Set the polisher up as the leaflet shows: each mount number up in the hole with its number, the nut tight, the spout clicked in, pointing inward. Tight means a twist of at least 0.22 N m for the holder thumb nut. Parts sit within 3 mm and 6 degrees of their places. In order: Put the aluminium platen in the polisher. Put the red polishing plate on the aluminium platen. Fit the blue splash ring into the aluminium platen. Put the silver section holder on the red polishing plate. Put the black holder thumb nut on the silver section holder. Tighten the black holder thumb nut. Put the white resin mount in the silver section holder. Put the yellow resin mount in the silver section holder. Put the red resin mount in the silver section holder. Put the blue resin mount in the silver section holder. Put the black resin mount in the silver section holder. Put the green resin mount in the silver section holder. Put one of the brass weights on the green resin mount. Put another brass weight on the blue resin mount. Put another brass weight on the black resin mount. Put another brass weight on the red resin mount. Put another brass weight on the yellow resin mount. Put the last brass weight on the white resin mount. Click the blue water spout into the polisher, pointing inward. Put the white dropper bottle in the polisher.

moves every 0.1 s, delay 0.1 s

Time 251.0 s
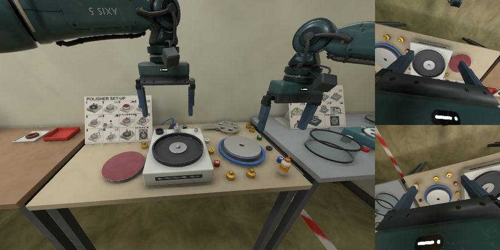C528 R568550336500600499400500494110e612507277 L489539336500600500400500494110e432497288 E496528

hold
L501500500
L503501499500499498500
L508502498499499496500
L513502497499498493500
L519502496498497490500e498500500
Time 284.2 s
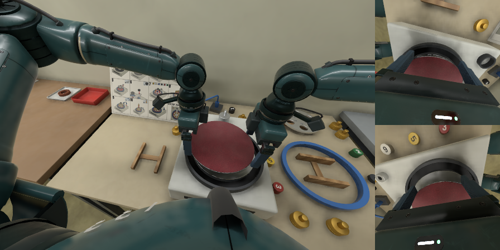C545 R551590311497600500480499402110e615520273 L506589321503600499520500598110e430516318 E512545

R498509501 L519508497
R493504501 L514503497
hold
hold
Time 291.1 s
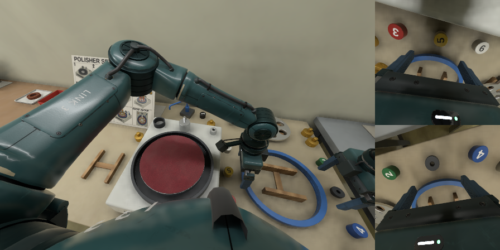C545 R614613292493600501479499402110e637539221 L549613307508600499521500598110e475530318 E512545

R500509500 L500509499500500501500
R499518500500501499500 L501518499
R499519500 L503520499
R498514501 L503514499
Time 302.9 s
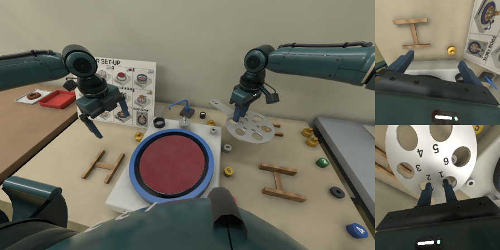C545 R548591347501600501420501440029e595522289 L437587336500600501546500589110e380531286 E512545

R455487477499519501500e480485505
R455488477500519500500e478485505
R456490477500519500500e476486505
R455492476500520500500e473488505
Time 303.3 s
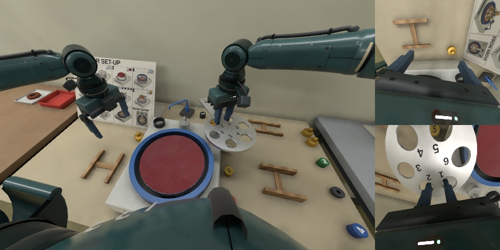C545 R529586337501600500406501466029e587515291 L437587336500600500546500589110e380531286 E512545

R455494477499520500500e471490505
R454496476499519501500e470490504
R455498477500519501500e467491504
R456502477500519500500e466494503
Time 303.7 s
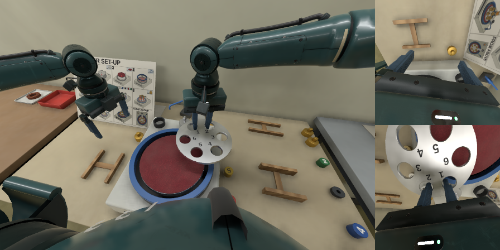C545 R510583327501600500400501494029e575511293 L437587336500600500546500589110e380531286 E512545

R461505480500517500500e468497503
R469507484500513500500e474500502
R483504491500507501500e485500501
Re495500500
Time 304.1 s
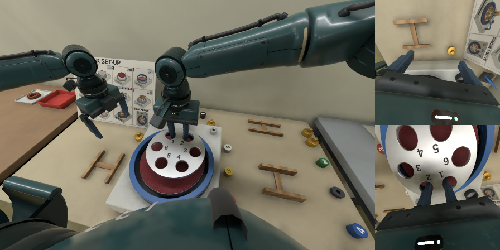C545 R494586319501600501402501519029e562509294 L437587336500600501546500589110e381531286 E512545

hold
R501499500499500500500
hold
hold
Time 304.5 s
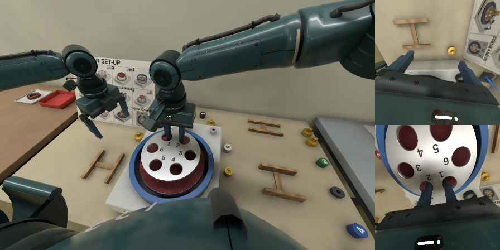C545 R493586318500600500402500521029e560509294 L437587336500600500546500589110e380531286 E512545

R501501500
R501505500499501500500
R501509500
R500511500
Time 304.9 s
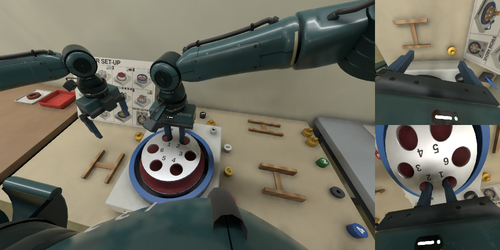C545 R493587318501600500402501521029e560510295 L437587336500600501546500589110e380531286 E512545

R500513500
R500513500
R500508500
hold
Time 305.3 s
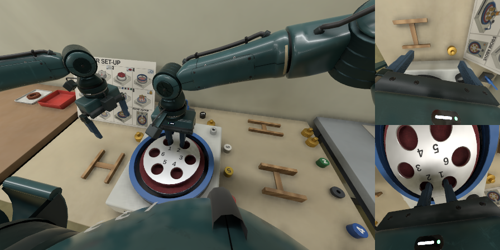C545 R493593318501600500402501521029e560513296 L437587336500600501546500589110e380531286 E512545

hold
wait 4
R501498499
hold
hold
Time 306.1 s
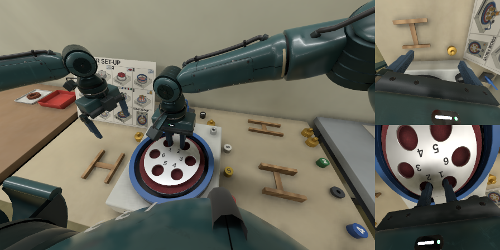C545 R493594318501600499402501521029e560513296 L437587336500600500546500589110e380531286 E512545

R500499499
R500500499500501500513
hold
hold
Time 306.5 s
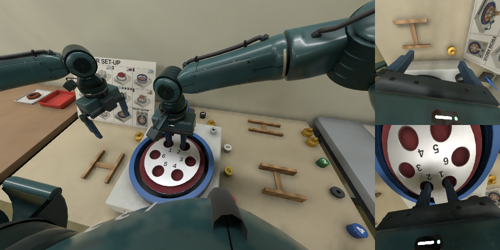C545 R493594318500600500402501521038e560513296 L437587336500600501546500589110e380531286 E512545

R500500500500500500500
R500499500
R500492500
R503484500500499500506e504490496
R518483497500493500500e519488494
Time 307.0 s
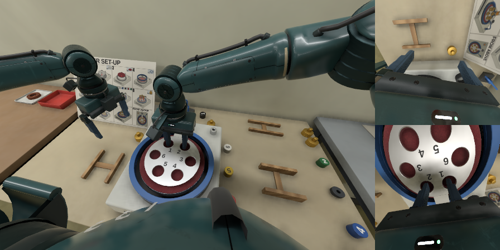C545 R493593318500600500402500521042e560513296 L437587336500600501546500589110e380531286 E512545

R535488492500486500500e535490492
R545494490500482500500e545494491
R548498490500481500500e546497489
R548501489499481500500e546500486
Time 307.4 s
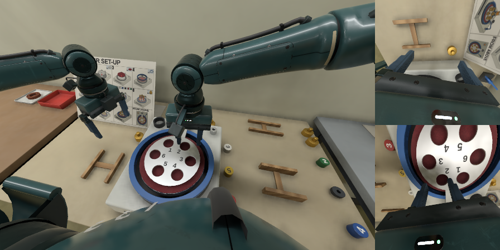C545 R505587315500600500400500505048e573508293 L437587336500600500546500589110e380531286 E512545

R549502489499481499500
R548502490500482499500
R548503490500482500500
R548504489500482500500e543506475
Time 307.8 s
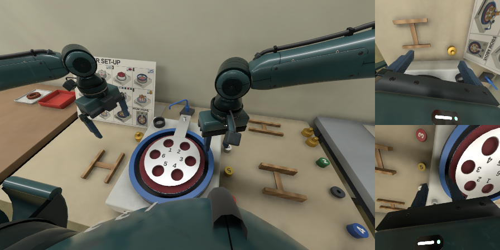C545 R526587311500600500403500477048e593509286 L437587336500600500546500589110e380531286 E512545

R549504489500482499500e540506472
R548504490500481499500e538508470
R548505490499481499500e537511468
R548506490500482499500e534512466
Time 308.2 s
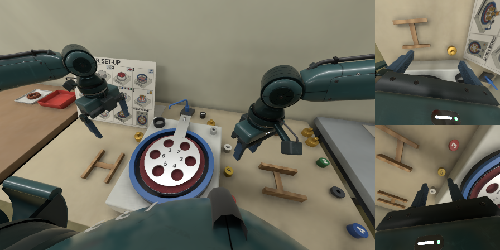C545 R546589306500600500412500452048e611513274 L437587336500600501546500589110e380531286 E512545

R548507490500482500500e531512463
R548508490500481500500e529515461
R547508490500481499500e526518461
R547509489500481499500e522517460
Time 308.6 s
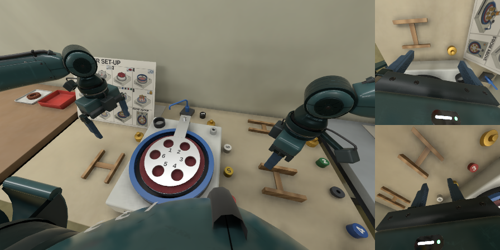C545 R566592302499600500429499430048e625518258 L437587336500600501546500589110e380531286 E512545

R547510490500481499500
R547512491500482500500
R547513490500482500500
R546515490500481499500
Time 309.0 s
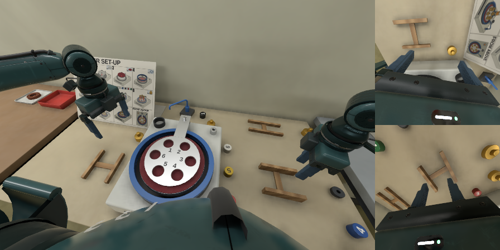C545 R586597298499600500450500413048e633526241 L437587336500600500546500589110e380531286 E512545

R545516491500481499500
R545518491500481499500
R544520491500482499500
R542522491500482499500
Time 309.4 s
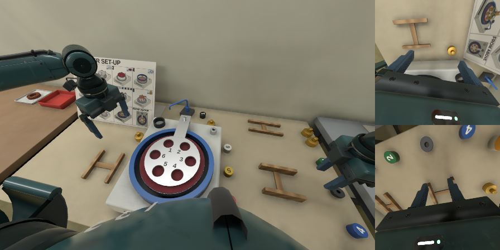C545 R605603294499600500476500403048e636534227 L437587336500600501546500589110e380531286 E512545

R538522492500483500500
R530519494500486500500
R522514496500489499500
R512508498
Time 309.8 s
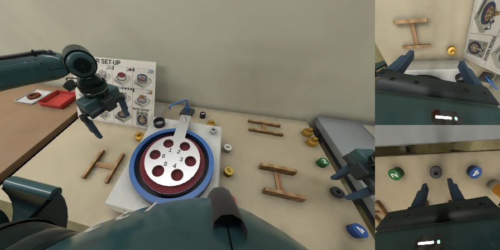C545 R621612290499600499499499400048e636539220 L437587336500600501546500589110e380531286 E512545

hold
hold
hold
hold
hold
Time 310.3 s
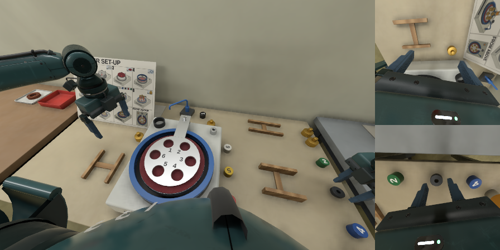C545 R624614290500600499504499400048e636539219 L437587336500600501546500589110e380531286 E512545

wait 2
R500508501
R500517502501499500500
R500520502
R500517502
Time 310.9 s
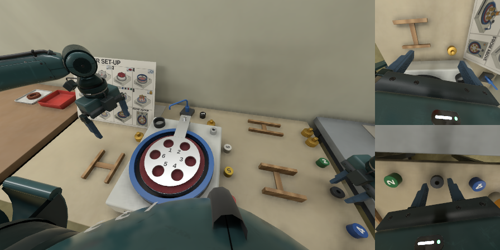C545 R624619290500600500505500400048e637539220 L437587336500600501546500589110e380531286 E512545

R500510501
hold
hold
R500500500500500500460
R500500500500500500460
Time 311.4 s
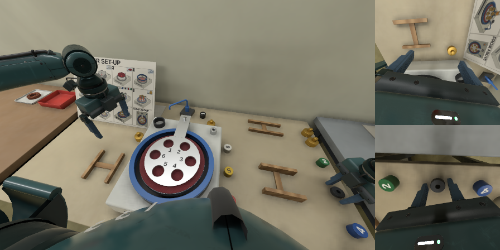C545 R624623291500600500505500400048e637539222 L437587336500600501546500589110e380531286 E512545

R500500500500500500460
R500500500500500500463
hold
hold
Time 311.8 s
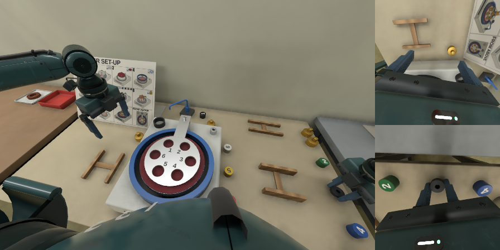C545 R624623291500600500505500400032e637539222 L437587336500600501546500589110e380531286 E512545

R500498500
R500490500
R497481501500499500500
R485473506500493500500
R471469512500487500500
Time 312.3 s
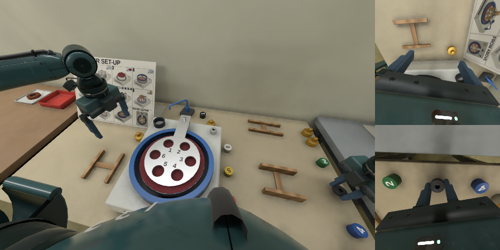C545 R624619291500600500505500400032e637539221 L437587336500600501546500589110e380531286 E512545

R461469517500484500500
R457472519499483500500
R456475520499483500500
R455477520500483500500
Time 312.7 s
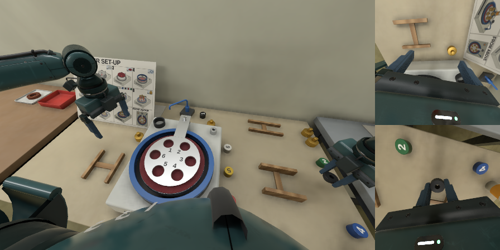C545 R609606297500600500527500404032e636536229 L437587336500600501546500589110e380531286 E512545

R454478520500483501500
R454479520500483501500
R453481521500483500500e484483543
R453483521500484500500e481482542
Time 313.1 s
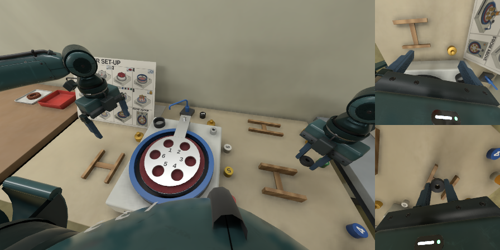C545 R590597306500600500550500413032e633530245 L437587336499600501546500589110e380531286 E512545

R453483521500484500500e478483541
R452484521500483501500e475488541
R452486521501483501500e471488540
R452488521501483500500
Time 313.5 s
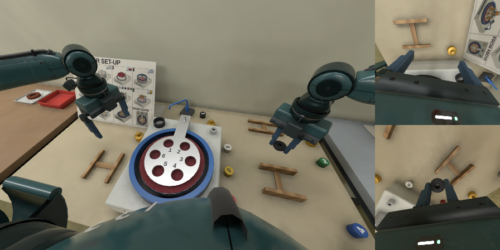C545 R570589315500600499569499428032e623523263 L437587336499600501546500589110e380531286 E512545

R452488522500483500500
R451489522500483500500
R451491522500483500500e461494532
R451492521501483500500
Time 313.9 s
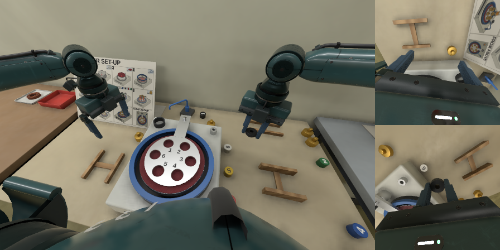C545 R549584324501600500585499447032e609520279 L437587336499600501546500589110e380531286 E512545

R451493522501484501500
R451494522500484501500
R450496523500483500500e452502522
R450498522501483500500e450503519
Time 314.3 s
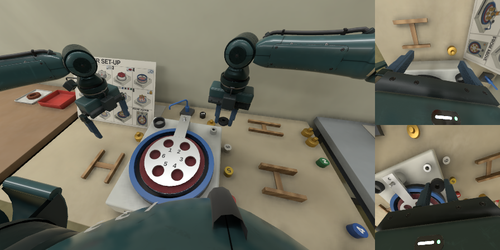C545 R528581333500600499595500470032e590519291 L437587336499600501546500589110e380531286 E512545

R450501522501483500500e448507516 L500500500
R452504522501484500500e447511513
R459506520501486500500e453511508
R468508515501489500500e462510504
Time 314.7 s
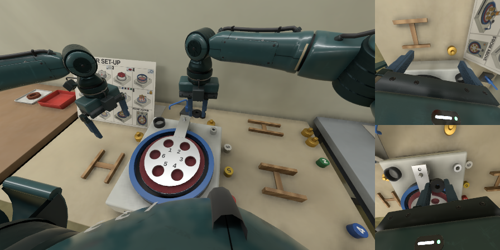C545 R507581342501600499600499494032e568522298 L437587336499600501546500589110e380530286 E512545

R482505509501493501500
R494502504
hold
hold
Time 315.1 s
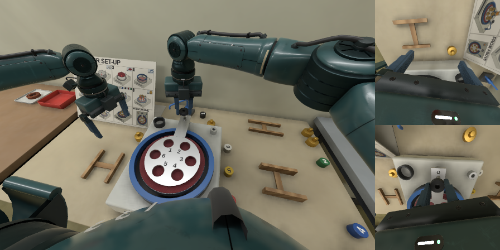C545 R498583346500600500600500506032e557525299 L437587336500600500546500589110e381530286 E512545

hold
hold
R501506500500501499500
R502510500
R501511500
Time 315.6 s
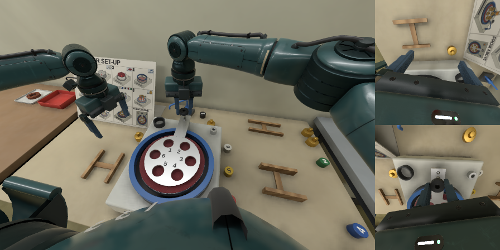C545 R499584346500600500600500505032e557525299 L437587336500600501546500589110e380530286 E512545

R501508501
R500509500
R500510500
R500507500
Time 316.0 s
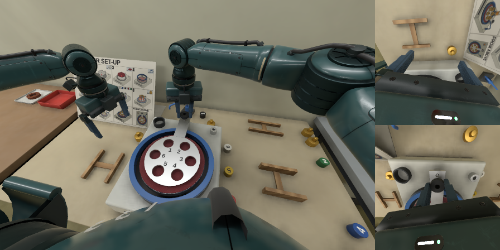C545 R499588346501600500600499504032e557527300 L437587336500600501546500589110e380530286 E512545

R500503500
hold
hold
R500502500500522499500
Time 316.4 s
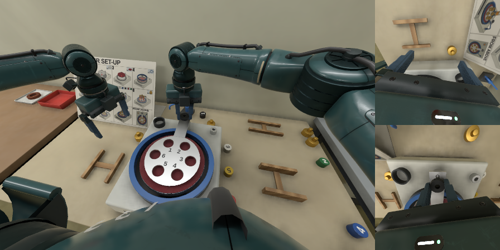C545 R499590347500600500600500504032e557528300 L437587336500600501546500589110e380531286 E512545

R500502500500543500500e498494499
R500502500500553500500
R500502500500554500500
R500502500500554500500e498496499
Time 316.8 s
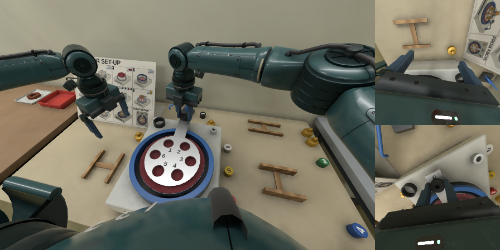C545 R499590347501600500586499448032e557527300 L437587336500600501546500589110e381531286 E512545

R501502500500554500500
R501502500500554500500
R501502499500554500500e499495499
R500502499501553500500
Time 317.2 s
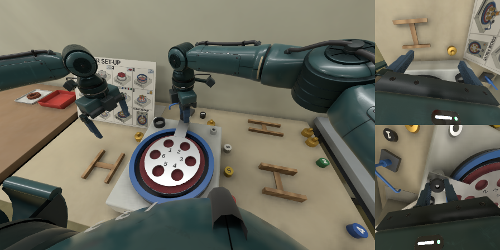C545 R499590347501600500525500403032e556525299 L437587336500600501546500589110e381531286 E512545

R500502499501554500500
R500502499501554500500e498493498
R501502499500554501500
R500502499501553501500
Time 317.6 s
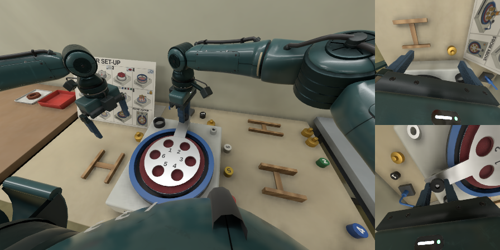C545 R499590347501600500450501414032e555523299 L437587336500600501546500589110e380531286 E512545

R500501499501553500500e498493498
R500501499500554500500
R500501499500554500500e495492498
R500501499500553500500
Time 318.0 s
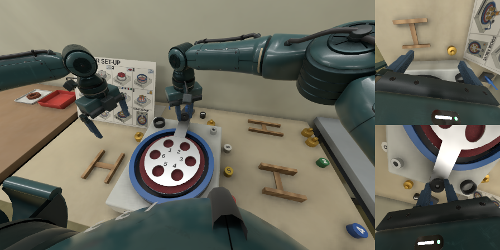C545 R499590347501600500404501474032e554521298 L437587336500600501546500589110e381531286 E512545

R500501499500553500500e495492497
R500501499500554500500
R500501499500554500500
R500501499500553500500
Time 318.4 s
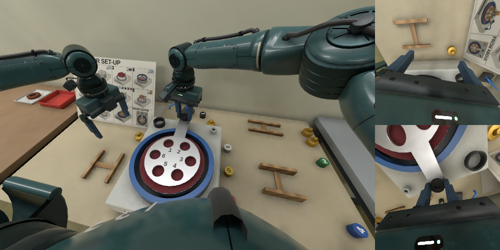C545 R499590347501600500413501549032e552518297 L437587336500600500546500589110e381531286 E512545

R500501499501553500500
R500501499501553500500e502502501
R499501499501554501500
R499501499501554501500
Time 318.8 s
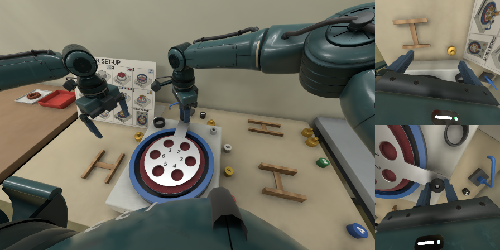C545 R499590347502600500472501596032e552517297 L437587336500600500546500589110e381530286 E512545

R499501499501549501500
R499501499501531501500
R499501499501512500500
hold
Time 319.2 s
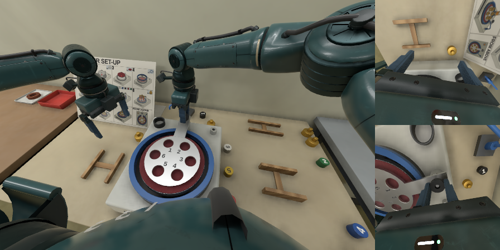C545 R499590346501600500528500596032e551516297 L437587336500600501546500589110e380531286 E512545

R499501499500500500500
hold
hold
R499501499500499500511
hold
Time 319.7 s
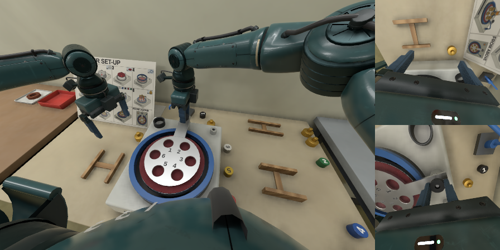C545 R499590346501600500529500596032e551516297 L437587336500600501546500589110e380531286 E512545

hold
hold
R501499501500496500500
R501499501500478500500e501500500
